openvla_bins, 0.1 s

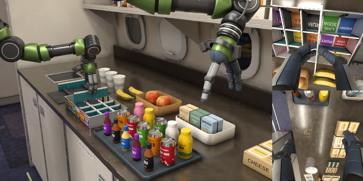R 238 1 832, 1 95 33, 76 -22 62, 126, tips 0 -75 146, 12 74 147, -12 74 147. L -223 -2 1467, 7 97 23, -53 -16 83, 0, tips 0 6 144, 12 -7 146, -12 -7 146. Base. Camera 579, -1 -95 -32

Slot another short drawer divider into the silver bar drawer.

128 128 128 128 128 128 255 128 128 128 128 128 128 128 128 128 128 130 129 128 128 128 0 128 128 128 128 128 128 128 128 128 128 128 128
